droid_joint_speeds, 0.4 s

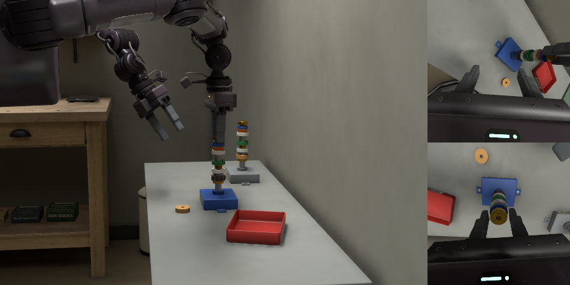R joints 100 2 -110 64 -77 17 161, 555 1 185, 0 0 -100, 15 99 0, 36. L joints 110 55 -125 128 -40 -21 -5, 468 127 185, 46 -30 -84, 27 -85 45, 68. Torso joints 800. Base. Camera -101 -1484 467, 39 90 -18, 92 -40 0

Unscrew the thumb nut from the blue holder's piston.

[0.00, 0.00, 0.00, 0.00, 0.00, 0.00, 0.00, 1.00, -0.40, 0.03, 0.05, 0.04, 0.37, -0.38, -1.13, 0.42, -0.002, 0.000, 0.000, 0.000]
